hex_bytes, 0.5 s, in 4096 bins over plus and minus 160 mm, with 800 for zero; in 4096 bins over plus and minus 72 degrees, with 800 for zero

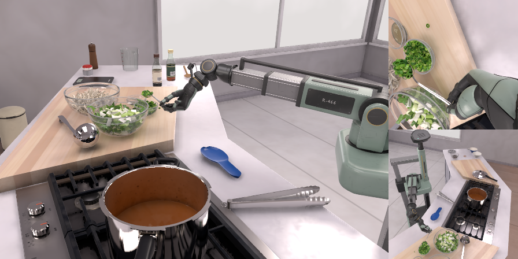R -116 494 1335, -87 7 -50, -2 99 16, 0, tips 16 42 124, 24 54 125, 7 52 125, -10 44 56. Camera 637, 1 41 91, 100 -1 0

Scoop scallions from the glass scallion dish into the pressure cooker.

5A258981383E74A7B4FFF800800800800800800800800800800800800
